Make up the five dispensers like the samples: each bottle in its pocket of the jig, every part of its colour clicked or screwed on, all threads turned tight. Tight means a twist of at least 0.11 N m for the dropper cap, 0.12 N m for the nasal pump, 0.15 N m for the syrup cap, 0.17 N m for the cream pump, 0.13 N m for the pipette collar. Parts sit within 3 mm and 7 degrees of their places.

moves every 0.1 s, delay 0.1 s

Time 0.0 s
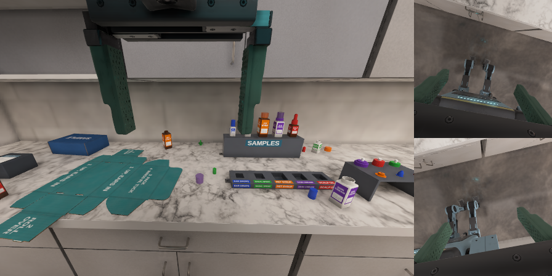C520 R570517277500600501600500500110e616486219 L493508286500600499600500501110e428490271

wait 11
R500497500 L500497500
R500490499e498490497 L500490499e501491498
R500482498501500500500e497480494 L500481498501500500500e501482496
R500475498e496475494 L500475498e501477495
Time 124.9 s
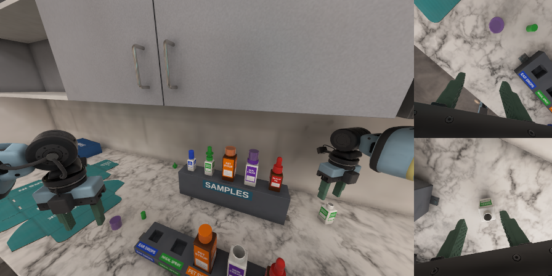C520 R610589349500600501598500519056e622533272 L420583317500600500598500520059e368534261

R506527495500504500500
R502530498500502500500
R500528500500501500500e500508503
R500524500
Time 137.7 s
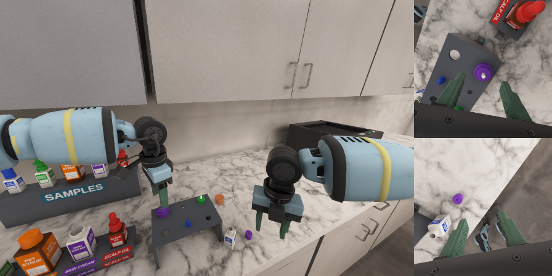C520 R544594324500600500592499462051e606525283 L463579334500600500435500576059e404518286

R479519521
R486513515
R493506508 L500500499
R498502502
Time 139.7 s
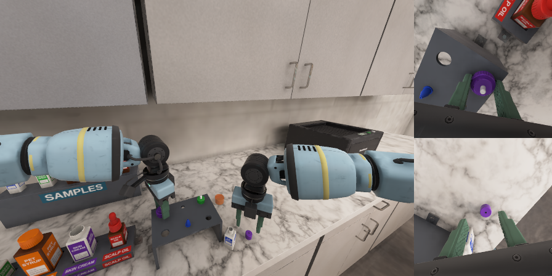C520 R534603334500600500592500462051e595531291 L463592335500600500433500575038e404524288

L500472500
L500457500
L499450499500499501500e505476491
L496455498500496501500
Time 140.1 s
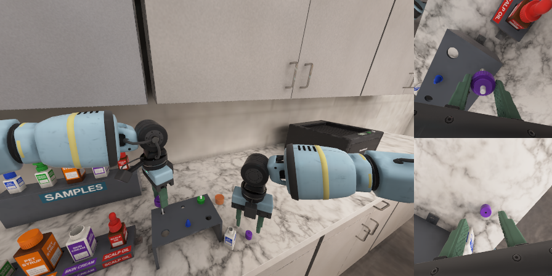C520 R534603334500600500592500462051e595531291 L463575335500600500433500574038e404516285

L491466496500491500500
L481476494500483500500
L472480491500474500500
L466482489500468500500
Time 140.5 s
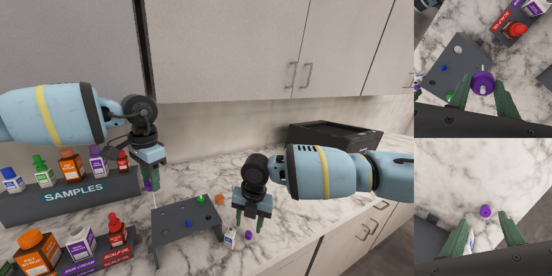C520 R534603334500600500592500462051e595531290 L457564333500600500420500560038e402512282

L463481487499464500500e476489476
L462482487499463500500e475495478
L462484487500463500500e473502480
L461490487500463500500e473504479
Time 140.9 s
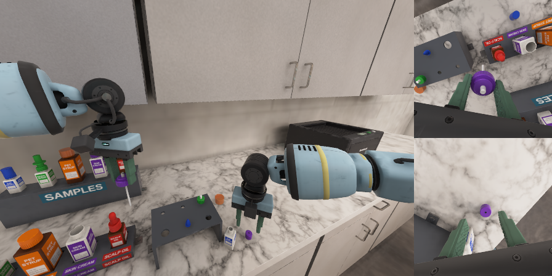C520 R534603334500600500592501462051e595531291 L441556328500600500401500511038e391508273

L461497487500463500500e473511481
L462504488500463500500e473514481
L462510488500463500500e474514480
L464515488500465500500e475519482
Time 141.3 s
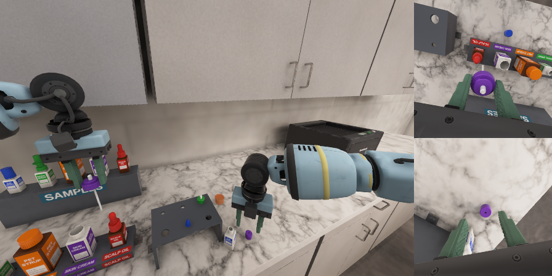C520 R534603334500600500592500462051e595531291 L425556322500600500410500457038e379513264

L467518489499469500500e478521484
L475516492499476500500
L484510495500483500500
L492505498
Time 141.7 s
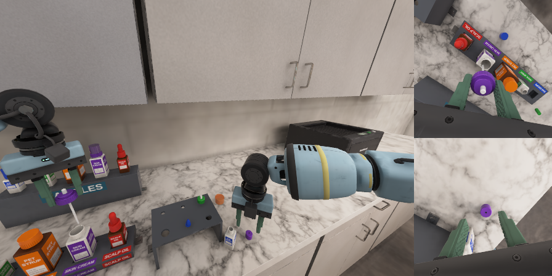C520 R534603334500600500592500462051e595530290 L413562318501600499435500424038e370520256

L498502499500498501500
L500500500
L500499500500500500500
L500501500
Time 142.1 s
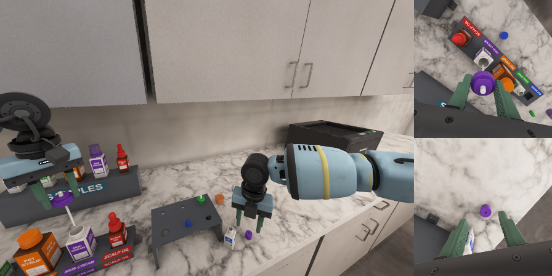C520 R534603334500600500592500462051e595530290 L411563317500600500438499421038e369521255

L501509499
L501519499
L501527499
L500531500
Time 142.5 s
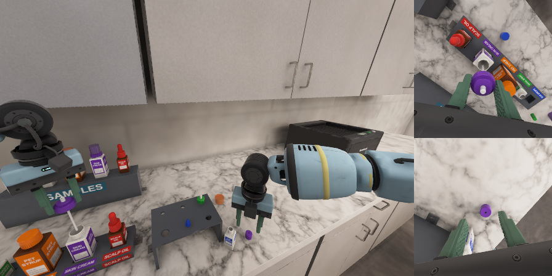C520 R534603334500600500592500462051e595530290 L411569317500600500438500421038e368522255

L500534500
L500535500
L500529500e498506500
L500520501
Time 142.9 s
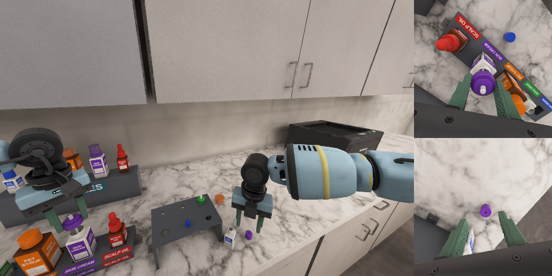C520 R534603334500600500592500462051e595530290 L412583317500600499438499421038e366528255

L500514501
L500512500
L500507500
hold
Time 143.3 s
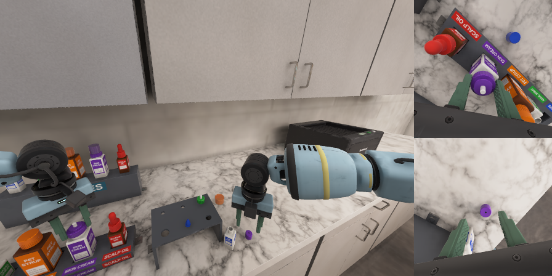C520 R534603334500600500592500462051e595530291 L411589317500600500438500421038e366529256

L500502500
hold
L500502500500504500500
L500502500500523500500
L500502500500543500500
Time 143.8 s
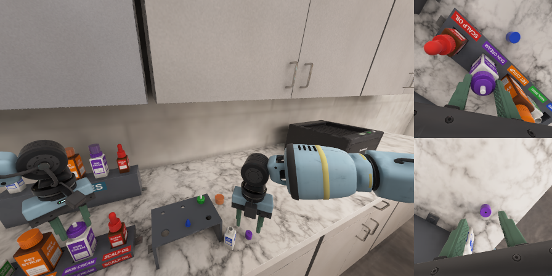C520 R534603334500600500592500462051e595530291 L411589317500600500437500423038e366530256

L500502500499553500500e499503500
L500502500499556500500
L500502500500556501500
L499502500500556501500e500502501
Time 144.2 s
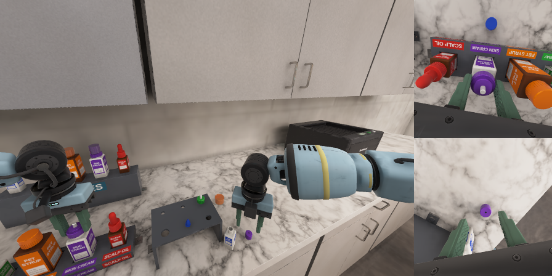C520 R534603334500600500592500462051e595530291 L412589317500600500402500483038e365531256

L499502500499556501500
L499502501500556501500
L499502501500556501500e500503501
L499502501500556501500
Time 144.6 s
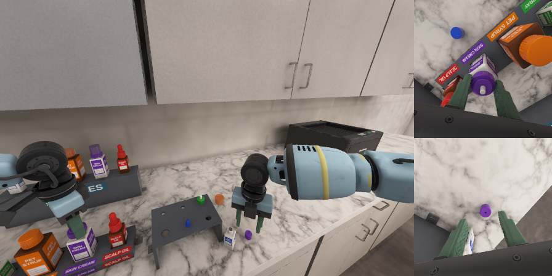C520 R534604334500600500592500462051e595531291 L412589317501600500420501560038e365533256

L499502501500556501500
L499502501501556501500e499501499
L499502501501556501500
L499502501501556501500
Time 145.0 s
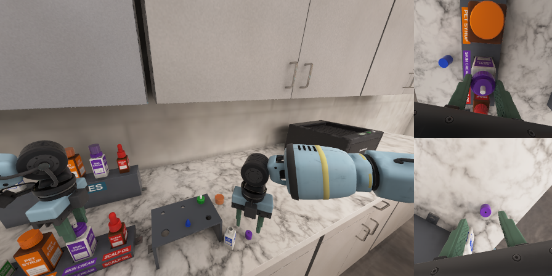C520 R534603334500600500592500462051e595531291 L411589317501600499490501599038e365534256

L499501502501556501500
L499501501501556500500e500502500
L500501501500555500500
L500501501500555501500
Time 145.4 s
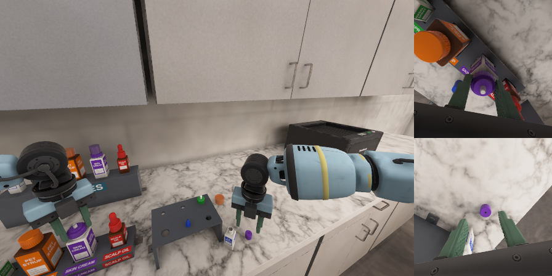C520 R534603334500600500592500462051e595531291 L411589317500600500566500575038e365535256

L500501501500556500500e500500500
L500501501500556500500
L500501501501556500500
L500501501501552501500
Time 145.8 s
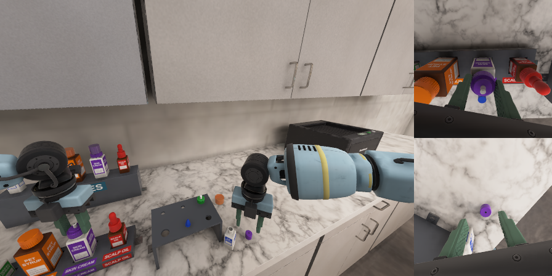C520 R534603334500600501592500462051e595530291 L411589317500600499600500503038e365535257

L500501501500533501500
hold
L499501501500502500500
hold
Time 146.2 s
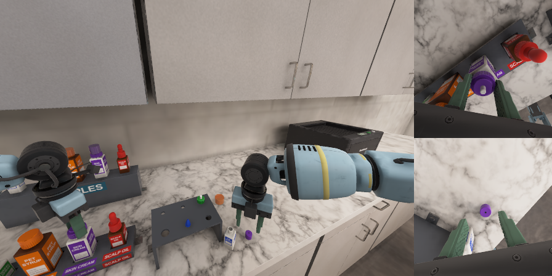C520 R534603334500600500592500462051e595531291 L412589317500600499589499455038e364537257

hold
L499501501501500501512
hold
hold
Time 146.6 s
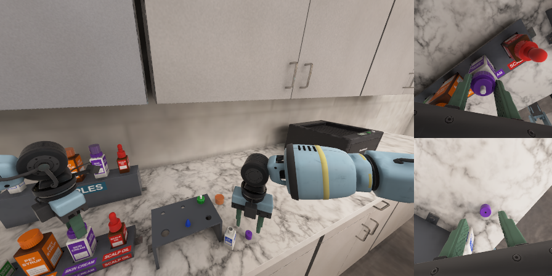C520 R534603334500600500592500462051e595531291 L411590317500600500589500454046e364537257

L500500500
L501499500500496500500
L500499500500477499500e500495498
L500500500500457499500
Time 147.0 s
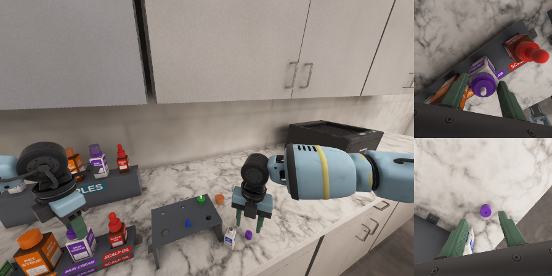C520 R534603334500600500592500462051e595531291 L411590317500600500590500456050e364537257

L500500500500447500500
L500500500500446500500
L500500500500446500500e500497499
L499500499500445499500
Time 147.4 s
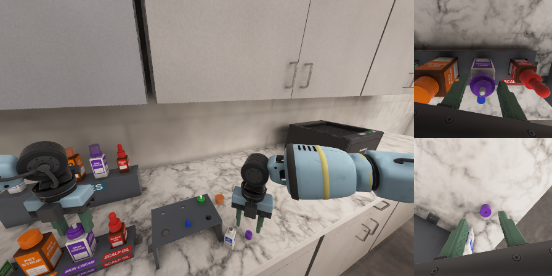C520 R534603334500600500592500462051e595530291 L411589317500600500597500525050e365536256

L500500499500445499500
L500500500500445499500e501496500
L500500500500445500500
L500500500500445500500
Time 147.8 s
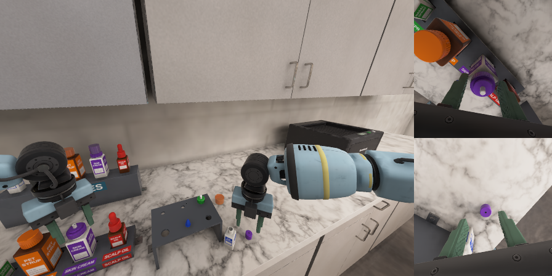C520 R534603334500600500592500462051e595530291 L411590317500600500548500588050e365534256

L500500500500445499500
L500500500501445499500e500496498
L500500500500445500500
L500499500500446500500
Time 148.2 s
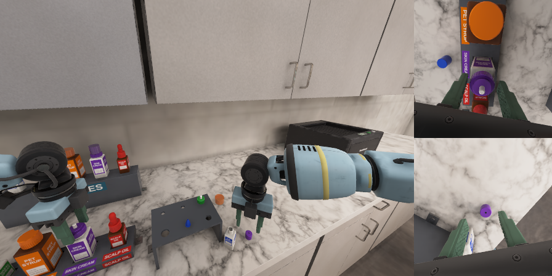C520 R534603334500600500592500462051e595531291 L411590317500600500469500595050e365534256

L500500500500446500500
L500500500500445500500e501496500
L500500500500445499500
L500500500501445499500
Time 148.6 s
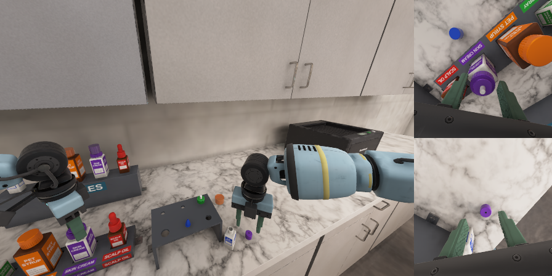C520 R534603334500600500592500462051e595530290 L411590317500600500410500543050e365532256

L501501500500445500500e501496500
L501500500500446500500
L500499500500446500500
L500500500500445499500e501495499
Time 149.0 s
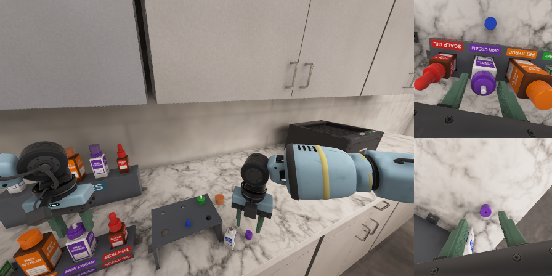C520 R534603334500600500592500462051e595530290 L412589317500600500411500455050e365531256

L500500500500445499500
L500499500500445500500
L500500500500445500500
L500500501500446500500e499505501
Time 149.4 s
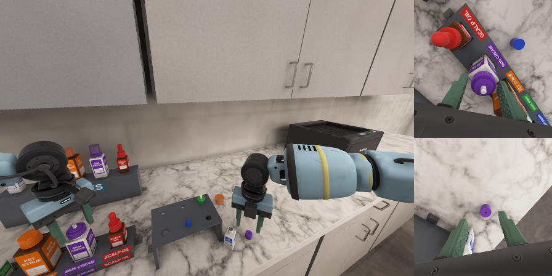C520 R534603334500600500592500462051e595530291 L412589317500600500462500407050e366530256

L500501501500446499500
L499501500500449499500
L500500500500467500500
hold
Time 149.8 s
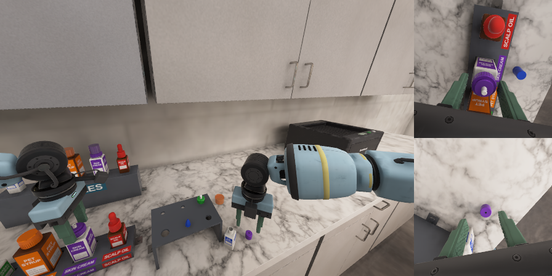C520 R534603334500600500592500462051e595530290 L411589317501600500539500408050e365531256

hold
hold
L500500500500500500485
hold
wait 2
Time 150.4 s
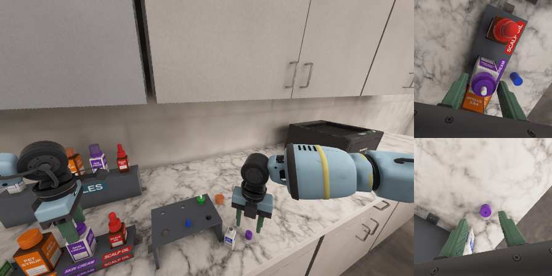C520 R534603334500600500592500462051e595530290 L411589317500600500549500413050e365531256

hold
hold
hold
hold
L500500500500512500495e500497499
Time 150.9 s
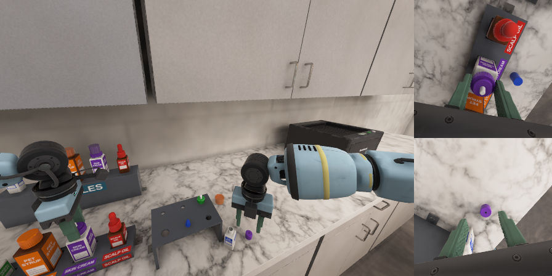C520 R534603334500600500592500462051e595530290 L412589317500600500549500413038e365531256

L500500500500534500500
L500501500500549500500
L499501500500554501500
L499501500500555501500e500501500
